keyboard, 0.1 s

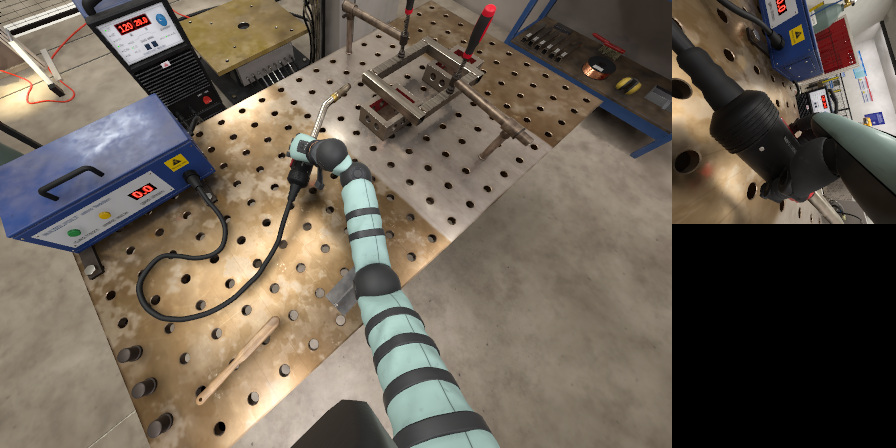R -92 612 474, 14 85 51, -94 -5 34, 64, tips 22 18 127, 26 111 121, 5 83 130, -14 85 125, -38 95 107. Camera 718, 0 93 36, 100 0 0

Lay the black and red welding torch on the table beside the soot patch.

> x11 index 0 3 -2
